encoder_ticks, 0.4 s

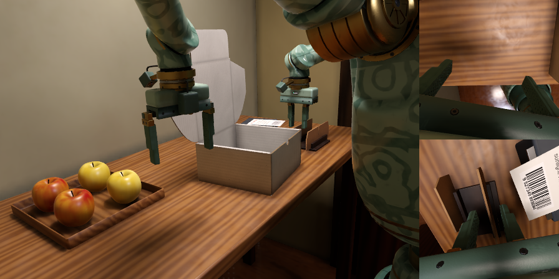R joints 100 35 -107 97 113 -86 -17, 506 -169 75, 1 1 -100, 97 25 1, 34. L joints -3 120 -5 134 119 -67 61, 338 369 157, 0 0 -100, 0 -100 0, 110. Torso joints 294. Base. Camera -177 661 352, 79 -54 -29, -58 -81 -6
3181,2451,830,3151,3336,1065,1851,34,2016,3411,1990,3569,3404,1282,2740,110,294,0,0,2048

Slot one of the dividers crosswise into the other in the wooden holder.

3157,2447,829,3142,3309,1084,1844,34,2017,3411,1989,3569,3404,1282,2739,110,294,0,0,2048
